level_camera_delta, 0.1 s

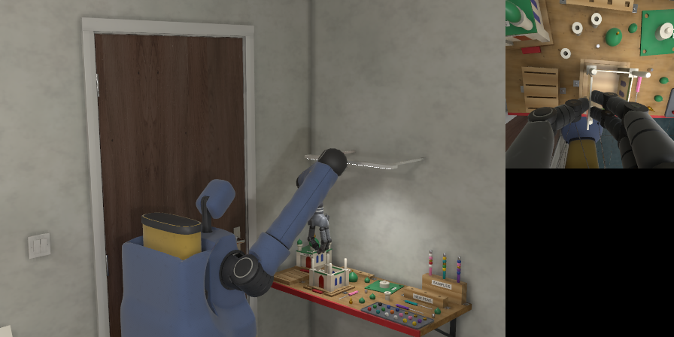R 310 868 2957, 5 100 -5, 68 -7 -73, 0, tips 0 -11 176, 15 9 178, -15 9 178. Base. Camera 1049, 0 16 99, 100 1 0

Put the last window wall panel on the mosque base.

R503501496t500512495i500491496m500490496 B500500500
